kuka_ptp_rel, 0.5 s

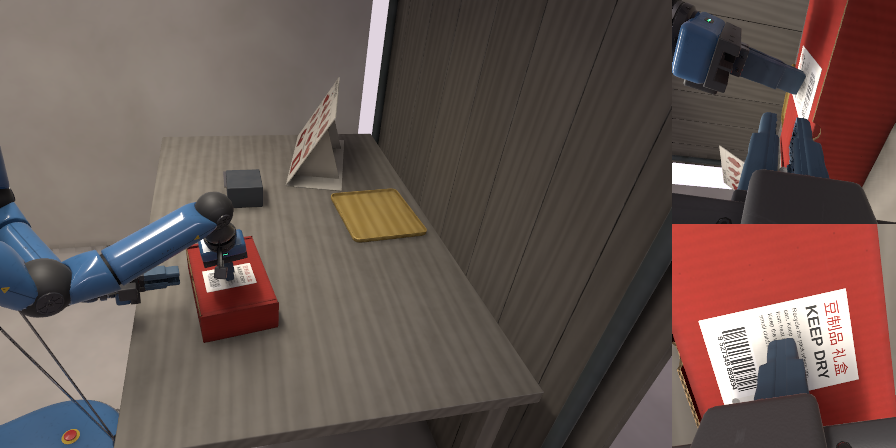R joints -33 33 71 12 -92 -69, 555 145 95, 7 29 -96, 97 21 13, 0. L joints -47 -23 106 -91 -61 6, 436 120 110, 97 24 -5, -5 -1 -100, 13. Torso joints 663. Base. Camera 643 -753 843, 14 82 -56, 99 -11 8

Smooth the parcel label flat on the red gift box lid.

R: PTP_REL {A1 -1.22, A2 -5.43, A3 8.83, A4 -0.22, A5 -3.14, A6 1.85}
L: PTP_REL {A1 0.20, A2 0.06, A3 -0.10, A4 0.00, A5 0.20, A6 0.03}
